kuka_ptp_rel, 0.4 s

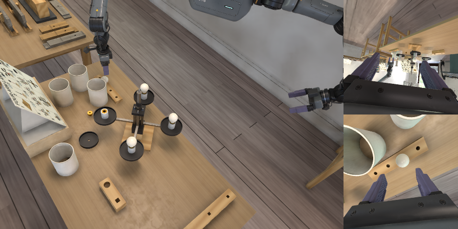R joints 77 77 -123 96 -46 -7 -22, 328 -508 157, -1 0 -100, -77 -64 0, 68. L joints 107 93 -129 83 -72 53 -6, 312 499 349, 7 -78 -62, 100 9 0, 94. Torso joints 560. Base. Camera 1275 128 1145, -62 -13 -77, -34 93 12

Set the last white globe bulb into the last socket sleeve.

R: PTP_REL {A1 -0.50, A2 -0.23, A3 -0.46, A4 -2.26, A5 0.94, A6 1.51, A7 -5.77}
L: PTP_REL {A1 0.00, A2 0.04, A3 -0.01, A4 0.08, A5 0.05, A6 -0.02, A7 0.06}
L: GRIP(94.0)
